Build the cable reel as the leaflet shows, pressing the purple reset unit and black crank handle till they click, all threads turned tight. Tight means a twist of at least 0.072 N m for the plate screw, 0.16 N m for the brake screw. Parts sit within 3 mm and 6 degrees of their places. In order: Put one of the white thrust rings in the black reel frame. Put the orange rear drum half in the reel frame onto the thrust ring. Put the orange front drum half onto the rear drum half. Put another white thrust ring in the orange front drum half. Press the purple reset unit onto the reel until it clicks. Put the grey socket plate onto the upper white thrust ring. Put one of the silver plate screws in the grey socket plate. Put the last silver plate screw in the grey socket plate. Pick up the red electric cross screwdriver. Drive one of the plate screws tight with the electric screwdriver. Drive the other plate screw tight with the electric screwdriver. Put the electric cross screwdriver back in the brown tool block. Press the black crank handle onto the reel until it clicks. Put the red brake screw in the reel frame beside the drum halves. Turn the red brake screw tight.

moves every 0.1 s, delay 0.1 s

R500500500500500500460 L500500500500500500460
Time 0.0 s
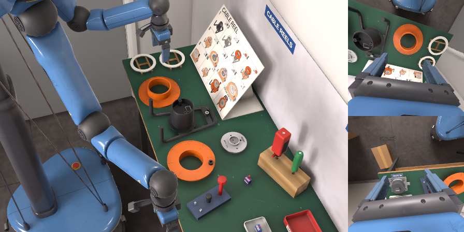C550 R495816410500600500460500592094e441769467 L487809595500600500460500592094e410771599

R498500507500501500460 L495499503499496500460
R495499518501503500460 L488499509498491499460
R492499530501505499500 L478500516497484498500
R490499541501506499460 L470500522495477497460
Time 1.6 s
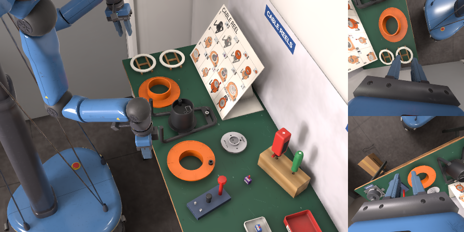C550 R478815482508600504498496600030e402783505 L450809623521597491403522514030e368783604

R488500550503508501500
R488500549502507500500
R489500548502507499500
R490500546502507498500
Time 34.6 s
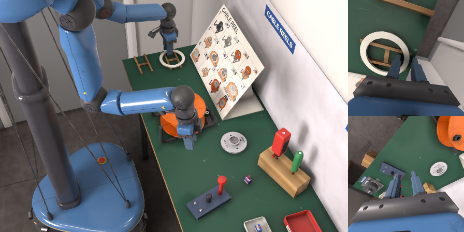C550 R517818488514599496524500597030e434783509 L493867661500600499460501592030e427777627

hold
hold
hold
L500499500500500500493
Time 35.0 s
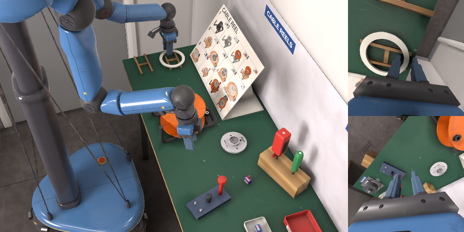C550 R517818489514599496524500597030e434783509 L492867661500600499460501592023e427777627

hold
L500500500500500500493
hold
hold
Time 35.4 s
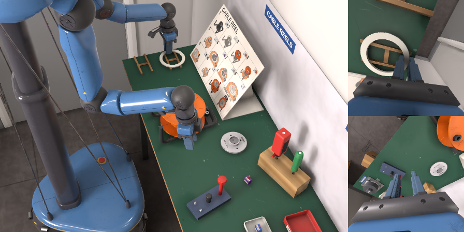C550 R517818488514599496524500597030e434783509 L492867661500600499460501592014e427777627

hold
L501490494500501500494
L503479486500503500500
L506474473500505500500
L508473460500508500500
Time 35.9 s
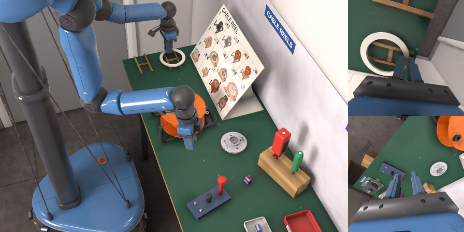C550 R517818489514599496524500597030e434783509 L494861657500600500463500593014e424779623

L509473453500509501500
L509473452500509501500
L510473452499510500500
L510474452499510500500
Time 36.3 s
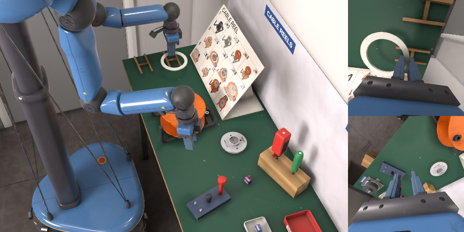C550 R517818488514599496524500597030e434783509 L497849636499600500476499597014e421780617

L510476451499510500500
L511479450499509500500
L511483448500509500500
L511487447500510500500
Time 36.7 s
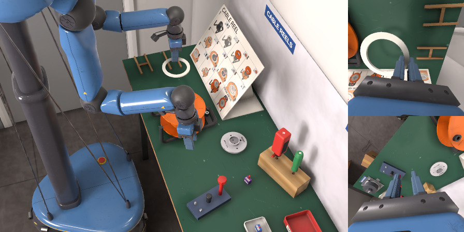C550 R517818489514599496524500597030e434783509 L502839615500600500490500599014e423780612

L512491446499510500500
L512495446499509500500
L511499446499509500500
L511500446499510500500
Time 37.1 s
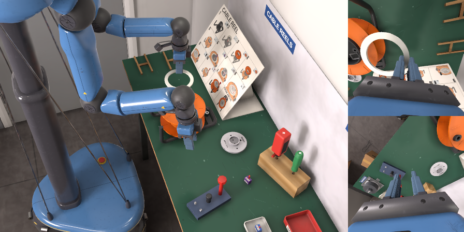C550 R517818488514599496524500597030e434783509 L507836591499600500505500600014e430777605

L511499448500509500500
L510500452500508500500
L507503466499506500500
L504505481499503500500
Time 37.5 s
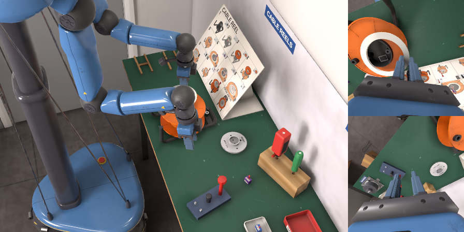C550 R517818488514599496524500597030e434783509 L512836569499600501518500598014e438773597

L501504491499502500500
L501502496
hold
hold
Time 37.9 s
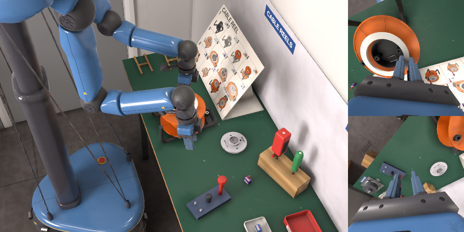C550 R517818489514599496524500597030e434783509 L512838565499600500520500598014e439772595

hold
hold
hold
hold
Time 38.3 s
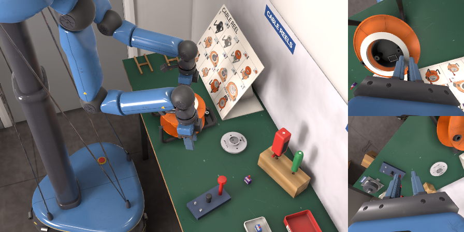C550 R517818488514599496524500597030e434783509 L512838565499600500520500598014e439772595

L498504500500500499500
L498508500
L499508500500500499500
L500505500
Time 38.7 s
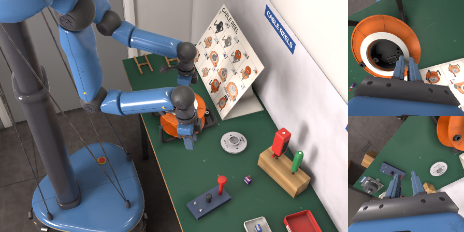C550 R517818489514599496524500597030e434783509 L512840565500600500520500598014e438772595

L499503500
hold
L500500500
hold
R500499500500500500504 L500499500500500500510
hold
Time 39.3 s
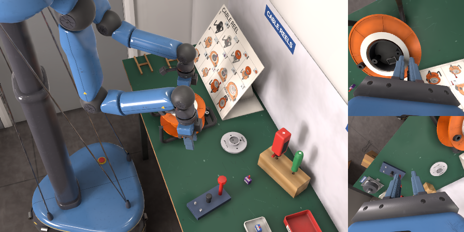C550 R517818489514599496524500597030e434783509 L512841565500600500520500598014e438772595

hold
hold
hold
L500500500
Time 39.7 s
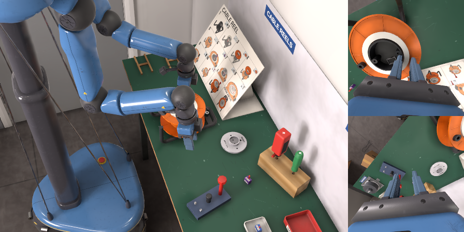C550 R517818488514599496524500597034e434783509 L512841565500600500520500598024e438772595

R500500500500501500500 L499499501
R505500499501507501500 L497492506500498500500
R510500498501514503500 L493485514500496499500
R516500497502522505500 L485486528500492499500
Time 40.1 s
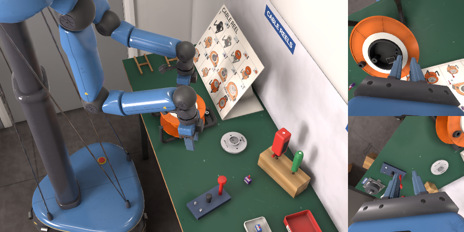C550 R519818488512599496534500594034e438783508 L510838568501600500517500598024e435774597

R520500497503528505500 L478490541500489499500
R522499497504531505500 L475492548500487499500
R523499497505532505500 L475492550501486498500
R523499497505532505500 L474493550501486498500
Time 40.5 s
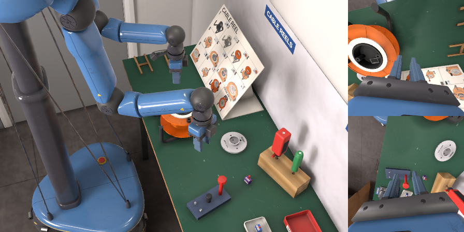C550 R529819487502600499572499569034e452781505 L501834588504600500499500600024e421780606

R523499497505532504500 L474493550501487499500
R522500497506530503500 L474492549501487499500
R521500497506528502500 L474492549501486498500
R516499498504522501500 L474492550501486498500
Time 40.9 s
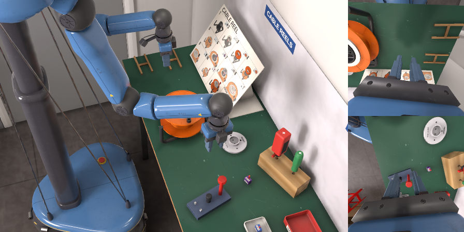C550 R539819485498600507595500530034e464777501 L489830609506600501479500598024e406783611

R510499499502514501500 L474492550501486499500
R505499500501507501500 L474492550501486499500
L474492550501487498500
L474492550502487498500
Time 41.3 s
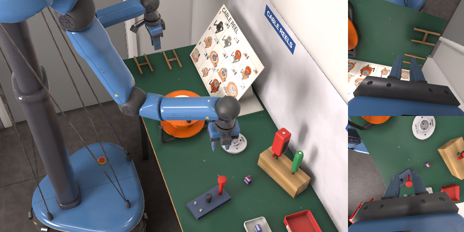C550 R542818485498599510599501517034e467776500 L478826631508600503459501591024e396783611

L475492550502486499500
L475492550502486499500
L475492550502486499500
L474493550502486499500
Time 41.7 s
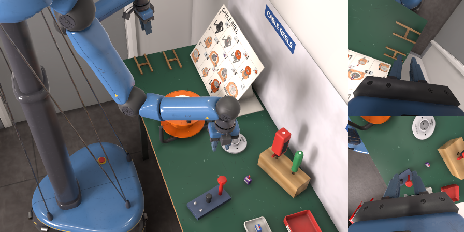C550 R541818485498599510599500517034e467776500 L467823652510599507441500581024e394783609

L474492550502487499500
L475492549502487499500
L477493546502488499500
L481494536501490500500
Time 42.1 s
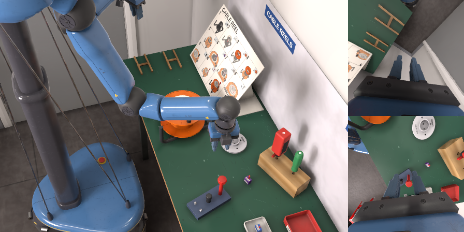C550 R541818485498599510599500517034e467776500 L456819673510599511427500568024e397783611

R500500500 L487496525501493500500
L494498513
hold
hold
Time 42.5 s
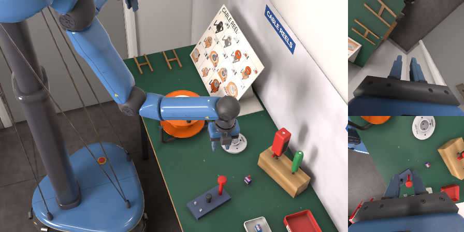C550 R541818485498600510599500517034e467776500 L453818679510599512423500563024e399783613

L500500500
R500500500
R500504500e499505500 L500504501e500504500
R500511500e499512500 L500512500e500512500
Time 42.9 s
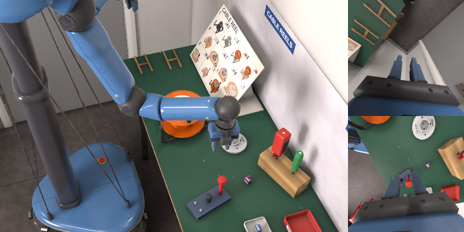C550 R541819485498600510599500517034e467776500 L453819679510599512423500564024e399784613

R500519500e499519500 L500519500e500519500
R500525500e499522500 L500524500e499521499
R500525500e499521500 L500525500e499521499
R500522500e499521500 L500523500e499520499
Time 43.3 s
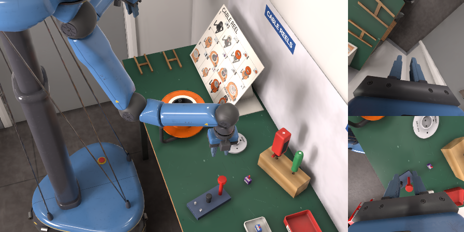C550 R541829485498599510599501517034e467785500 L453829679510599512423500564024e399793612

R500520500e499520500 L500520500e500520500
R500519500e500520500 L500518500e500520500
R500519500e500520500 L500519500e500520500
R500517500e500520500 L500517500e500520500
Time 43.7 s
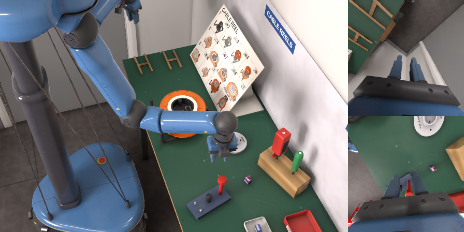C550 R541838485498600510599500517034e467794500 L453838679510599512423500564024e399801612

R500511500e500518500 L500511500e501519501
hold
hold
L499500500
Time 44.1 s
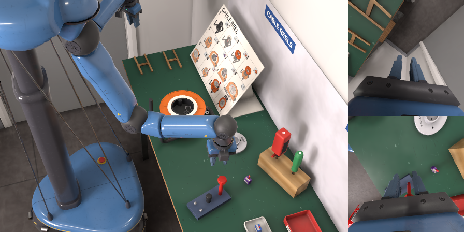C550 R542841485498600510599500517034e467799500 L453841679510599512423500564024e399806613

R499501500
hold
R502502500501503500500
R507504499502509500500
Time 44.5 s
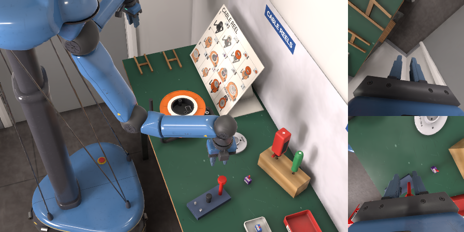C550 R542841485498599510599500515034e467798500 L453841679510599512423500564024e399806613

R513507498504516499500
R519510498505524499500
R524512498506529499500
R526513497507531498500
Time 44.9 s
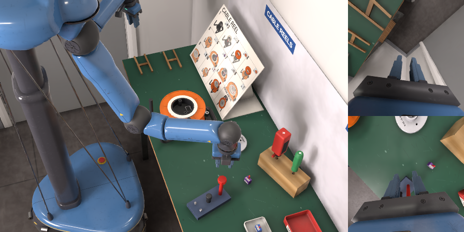C550 R550846485504598517598500482034e472796498 L453841679510599512423500564024e399806613

R527513497506532497500
R527514497506533497500
R527513496506532496500
R525512496505530495500
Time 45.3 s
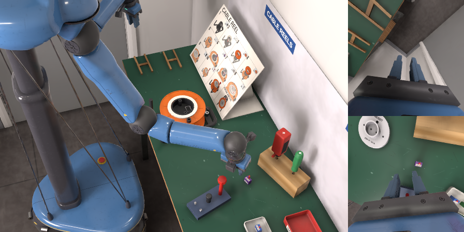C550 R562852483517596522578500438034e475794495 L453841679510599512423500564024e399806613

R522510496504526495500
R516507497502518497500
R509504498501510498500
R504502499501506498500
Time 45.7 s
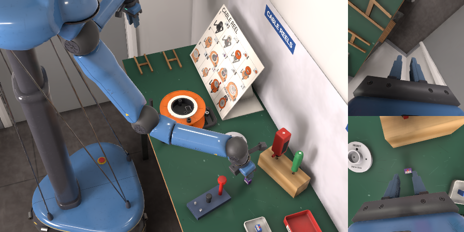C550 R569855482528594519557500418034e477793495 L453841679510599512423500564024e399806613

R501501500
R501500500
hold
hold
hold
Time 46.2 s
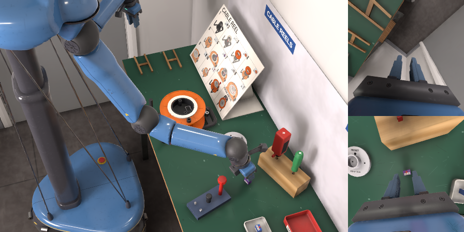C550 R569855482529594519555500417034e477793495 L453841679510599512423500564024e399806613

hold
R503508501500498500500
R506516502499495501500
R506519503
R506518504500498500500
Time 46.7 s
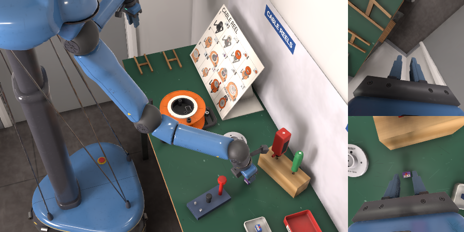C550 R571861482527594520559500419034e480791494 L453841679510599512423500564024e399806613

R504515503
R503509502
R501504501
hold
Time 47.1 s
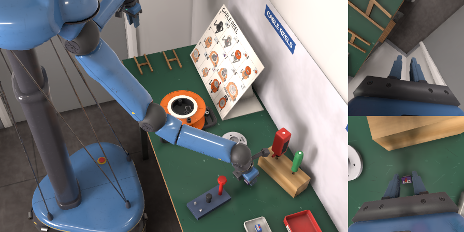C550 R573866484527594520560500420034e483789494 L453841679510599512423500564024e399806613

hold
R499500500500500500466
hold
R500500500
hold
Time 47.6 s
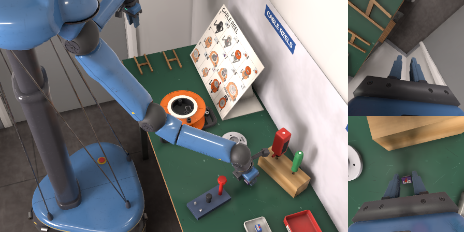C550 R573866484527594520560500420026e483789494 L453841679510599512423500564024e399806613

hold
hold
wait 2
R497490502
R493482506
